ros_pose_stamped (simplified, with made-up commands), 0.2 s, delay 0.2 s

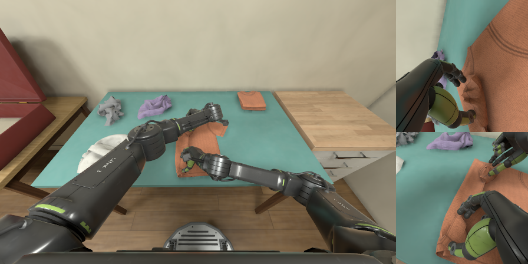R 396 62 835, -4 55 -83, 100 8 0, 53, tips 15 13 124, 24 80 125, 7 81 125, -10 40 66, -22 39 60. L 627 42 842, -5 58 -81, -100 -8 1, 54, tips 15 -13 124, 23 -81 126, 6 -81 125, -10 -41 66, -22 -39 59. Base. Head 0 48. Camera 102 -2 1369, 67 0 -74, 0 -100 0
right_pose: {position: {x: 0.3959, y: 0.0619, z: 0.8347}, orientation: {x: -0.649, y: -0.704, z: -0.196, w: 0.211}}
right_gripper: {position: 0.0527}
right_thumb: {thumb_x: 0.0151, thumb_y: 0.0131, thumb_z: 0.1242}
right_index: {index_x: 0.0240, index_y: 0.0804, index_z: 0.1254}
right_middle: {middle_x: 0.0066, middle_y: 0.0812, middle_z: 0.1250}
right_ring: {ring_x: -0.0099, ring_y: 0.0399, ring_z: 0.0662}
right_little: {little_x: -0.0215, little_y: 0.0393, little_z: 0.0595}
left_pose: {position: {x: 0.6271, y: 0.0419, z: 0.8418}, orientation: {x: -0.700, y: 0.645, z: 0.228, w: 0.206}}
left_gripper: {position: 0.0535}
left_thumb: {thumb_x: 0.0150, thumb_y: -0.0126, thumb_z: 0.1242}
left_index: {index_x: 0.0233, index_y: -0.0811, index_z: 0.1256}
left_middle: {middle_x: 0.0064, middle_y: -0.0810, middle_z: 0.1255}
left_ring: {ring_x: -0.0104, ring_y: -0.0407, ring_z: 0.0655}
left_little: {little_x: -0.0215, little_y: -0.0395, little_z: 0.0591}
base: {forward: 0.0000, left: 0.0000, turn_left: 0.000}
head: {pan: 0.002, tilt: 0.836}

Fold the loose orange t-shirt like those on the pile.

right_pose: {position: {x: 0.3954, y: 0.0514, z: 0.8684}, orientation: {x: -0.665, y: -0.721, z: -0.133, w: 0.143}}
right_gripper: {position: 0.0529}
right_index: {index_x: 0.0239, index_y: 0.0806, index_z: 0.1254}
right_middle: {middle_x: 0.0067, middle_y: 0.0813, middle_z: 0.1249}
right_ring: {ring_x: -0.0099, ring_y: 0.0398, ring_z: 0.0662}
right_little: {little_x: -0.0211, little_y: 0.0395, little_z: 0.0589}
left_pose: {position: {x: 0.6246, y: 0.0420, z: 0.8751}, orientation: {x: -0.721, y: 0.665, z: 0.147, w: 0.131}}
left_gripper: {position: 0.0539}
left_thumb: {thumb_x: 0.0150, thumb_y: -0.0126, thumb_z: 0.1238}
left_index: {index_x: 0.0233, index_y: -0.0811, index_z: 0.1257}
left_middle: {middle_x: 0.0065, middle_y: -0.0813, middle_z: 0.1255}
left_ring: {ring_x: -0.0105, ring_y: -0.0408, ring_z: 0.0651}
left_little: {little_x: -0.0209, little_y: -0.0395, little_z: 0.0583}
base: {forward: 0.0000, left: 0.0001, turn_left: 0.000}
head: {pan: 0.005, tilt: 0.835}
